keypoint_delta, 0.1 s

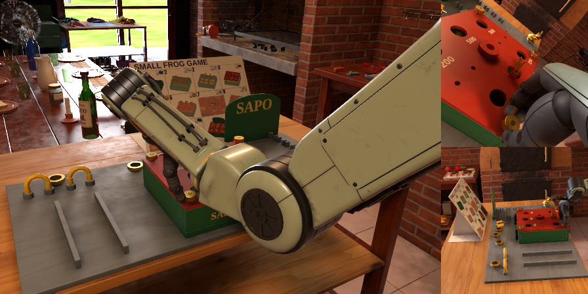R -51 410 716, 0 100 1, 87 -1 50, 19, tips 17 36 148, 30 74 149, 8 74 149, -13 52 67. Base. Camera 522, 1 39 92, 100 -3 0

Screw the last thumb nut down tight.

R501500502514500505488500490t504513497i499497499m500496499r500500500 B500500500
